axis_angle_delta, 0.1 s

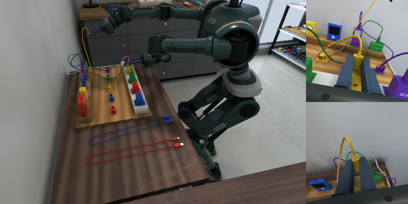R 715 -17 244, 86 30 -42, 33 -94 1, 11. L 516 -10 97, 94 34 -5, 34 -94 0, 15. Base. Camera 297 993 614, 7 -78 -62, -100 -9 0

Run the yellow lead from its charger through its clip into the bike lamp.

right position: 0.1 0.0 -0.1; gripper: 0.0
left position: 0.1 0.1 -1.3; rotation: -0.09 1.00 0.00 2.0; gripper: 0.0
base: 0.0 0.0 0.0
